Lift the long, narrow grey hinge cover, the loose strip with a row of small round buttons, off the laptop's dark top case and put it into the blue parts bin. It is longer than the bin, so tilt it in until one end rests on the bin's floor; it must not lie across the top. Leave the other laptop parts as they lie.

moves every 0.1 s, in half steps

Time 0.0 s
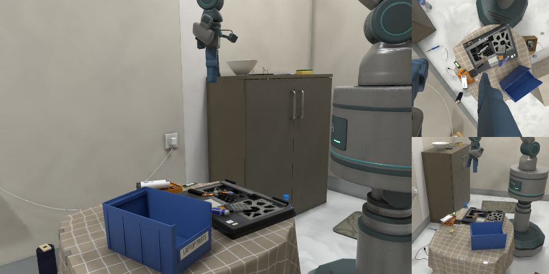C510 R508501517501600500486500401090e579377496

R502498500500500500494
R506506499500502502500
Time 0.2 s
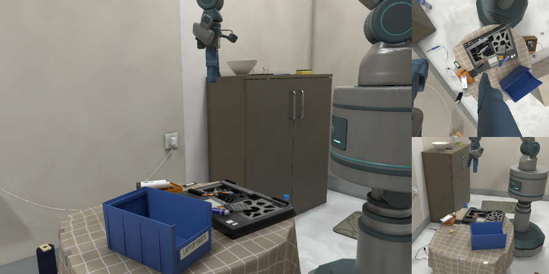C510 R508501517501600500486500401090e579377496

R512520498503506504488
R522540496503510506500
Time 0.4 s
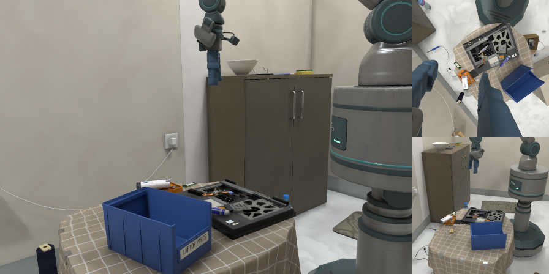C510 R509504516499600501484501401078e579377496

R528560495504514509494
R534574496503520516500
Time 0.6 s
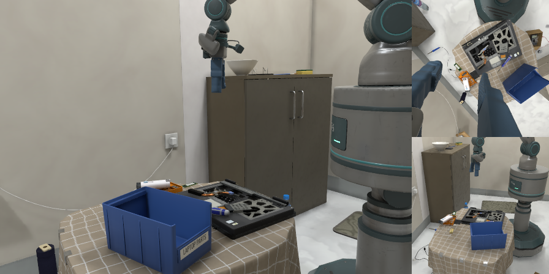C510 R512511516496600502478501402072e578377496

R537584493502528520494
R537584493500532522500
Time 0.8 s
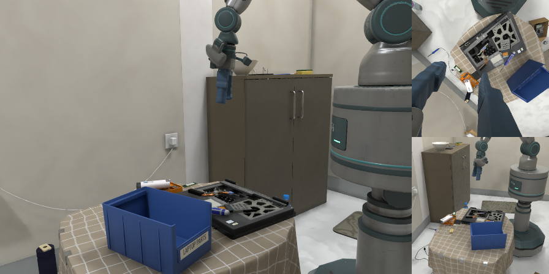C510 R516520515489599503468499405066e577378497

R535580494500532524493
R534576496502530524500
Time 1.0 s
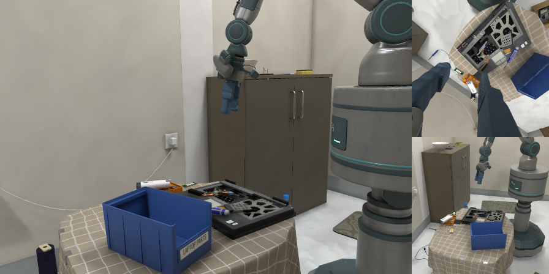C510 R519529515481598505457496410059e574380498

R534578496502530524494
R532580496502532522500
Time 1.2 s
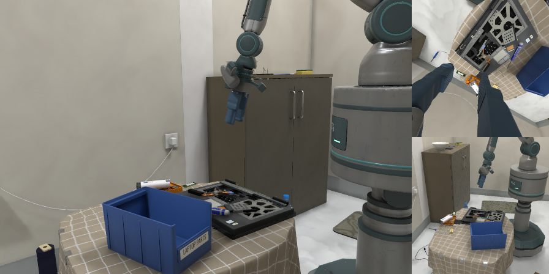C510 R522537514474596508448493415053e570384500

R532580496502534522494
R532584498504536520500
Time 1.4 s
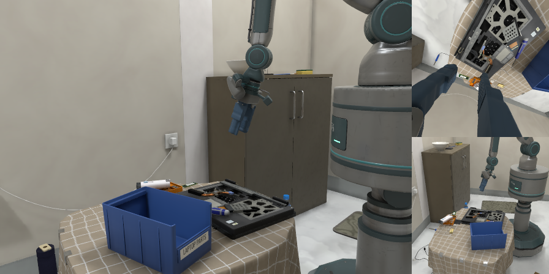C510 R525546514468594512439489422047e564389501

R534590496503534518494
R534596496502532514500
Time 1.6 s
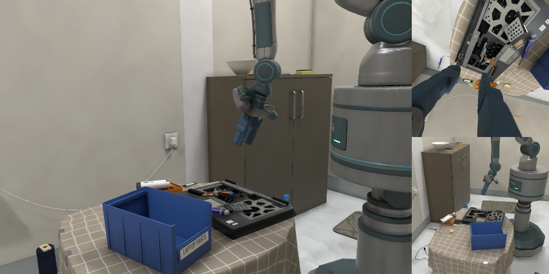C510 R529556514465592517430487430041e555398502

R534600496498530511500
R528596497497524509500
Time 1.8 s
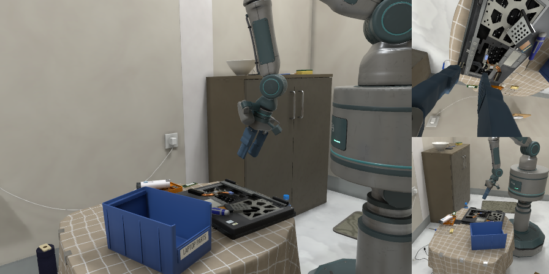C510 R532566514464591520424483438041e547410503

R522584498497514505500
R516566497498508502500
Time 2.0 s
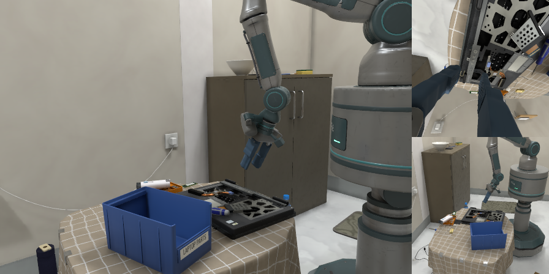C510 R534575513463591521421482441041e542421504

R508550499498504502500
R506534497
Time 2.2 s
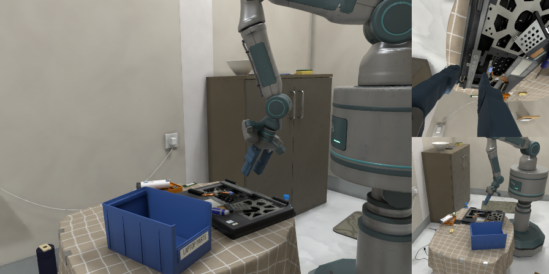C510 R535580513463590521421481442041e539427505

R502520500
R502508500
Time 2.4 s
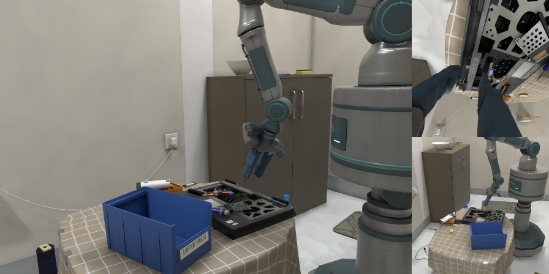C510 R535582513463590521421481442041e538430505

hold
hold
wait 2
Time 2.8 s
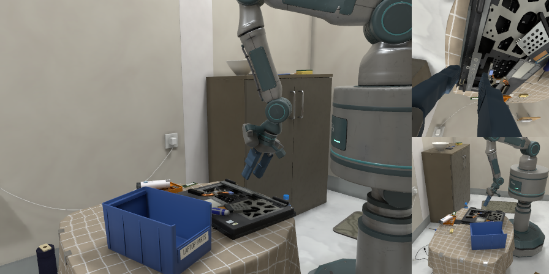C510 R535582513463591521421481442041e538431505

hold
R502496500
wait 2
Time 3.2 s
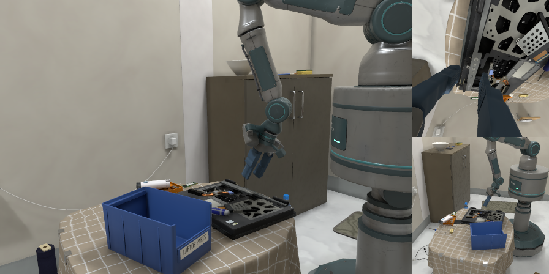C510 R535582513463590521421481442041e538431505

R502500498500500500491
R499512496
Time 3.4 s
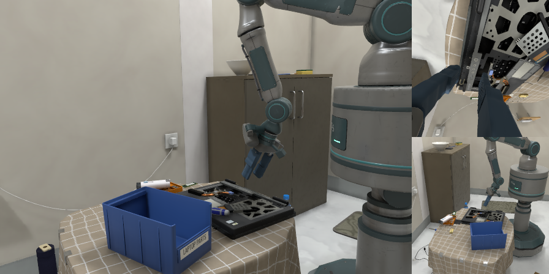C510 R535582513463591521421481442041e538431505

R499528494500498500500
R499546494
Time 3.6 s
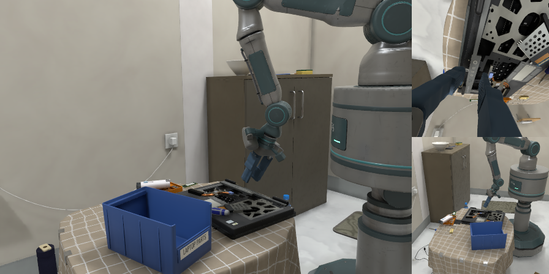C510 R534586513463591521421481441032e537434505

R501554496
R502546498
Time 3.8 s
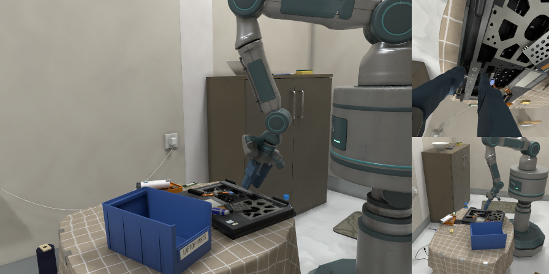C510 R534592512463591521421481441032e535440505

R504528499500500500494
R504514501
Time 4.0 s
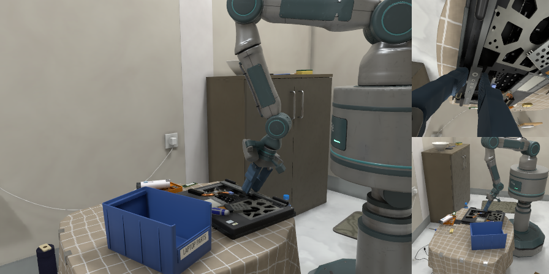C510 R535594512463591521421481441026e535444505

R504508501
R502506502
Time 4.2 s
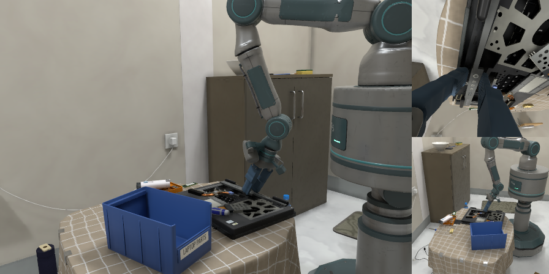C510 R535595512463591521421481441026e534445505

hold
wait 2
R500500500500500502491
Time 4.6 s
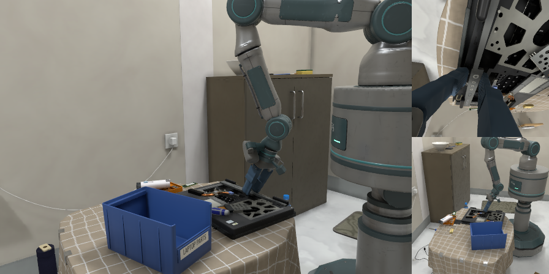C510 R535595513463591521421482441025e534445505

hold
hold
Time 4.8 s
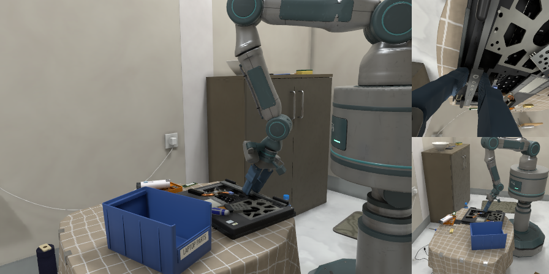C510 R535595513463590521421481441021e534446505

hold
R502496500
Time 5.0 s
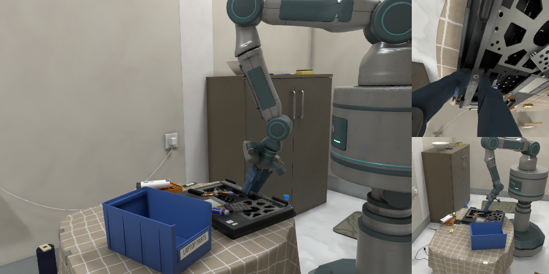C510 R535595513463590521421481441020e534446505

R502490500
R502476500
